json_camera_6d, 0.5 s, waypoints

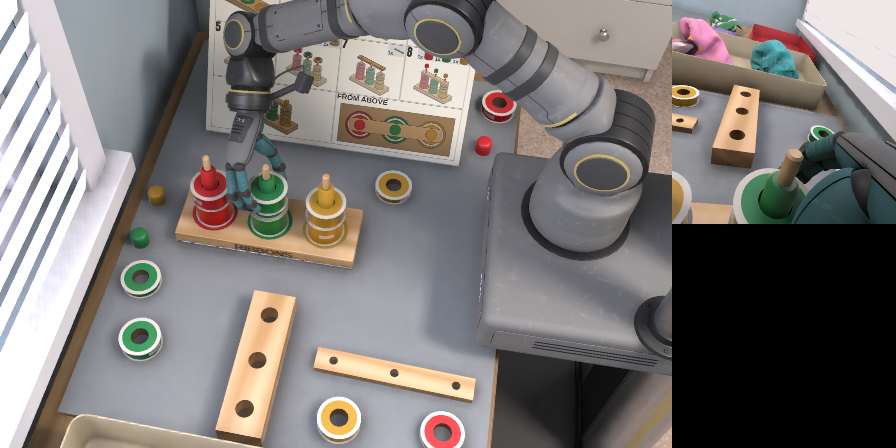R -100 -48 1210, 37 73 58, -60 66 -46, 51, tips 14 7 105, 20 71 105, 6 71 105. Base. Camera 1848, 2 -56 -83
{"arm": {"position": [-0.100, -0.048, 1.210], "rotation": [0.715, 0.177, -0.676, -0.595, 0.662, -0.456], "gripper": 0.051, "thumb": [0.014, 0.007, 0.105], "index": [0.020, 0.071, 0.105], "middle": [0.006, 0.071, 0.105]}, "base": [0.000, 0.000, 0.000]}

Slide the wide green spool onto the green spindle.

{"arm": {"position": [-0.100, -0.040, 1.222], "rotation": [0.715, 0.180, -0.676, -0.596, 0.661, -0.455], "gripper": 0.056, "thumb": [0.014, 0.004, 0.105], "index": [0.020, 0.074, 0.105], "middle": [0.006, 0.074, 0.105]}, "base": [0.000, 0.000, 0.000]}
